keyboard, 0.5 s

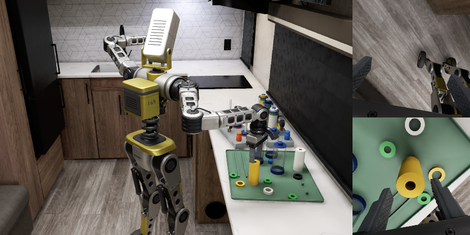R 333 727 1308, 0 100 0, -63 0 -78, 56. L -136 566 2191, 0 100 0, 68 0 -74, 110. Base. Camera 862, -1 38 93, 100 1 0

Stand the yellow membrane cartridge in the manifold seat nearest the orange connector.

R> f27
